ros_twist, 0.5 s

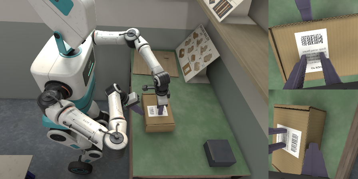R 433 -72 65, 61 9 -79, -78 -10 -62, 0. L 538 -58 89, 12 1 -99, -13 99 0, 35. Base. Camera 372 -629 897, 1 66 -75, 100 6 6

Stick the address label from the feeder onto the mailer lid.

right_twist: {linear: {x: 0.000, y: 0.000, z: 0.000}, angular: {x: 0.00, y: 0.00, z: 0.00}}
right_gripper: {position: 0.000}
left_twist: {linear: {x: -0.073, y: -0.010, z: -0.004}, angular: {x: -0.02, y: 0.15, z: 0.00}}
left_gripper: {position: 0.035}
cmd_vel: {linear: {x: 0.000, y: 0.000}, angular: {z: 0.000}}
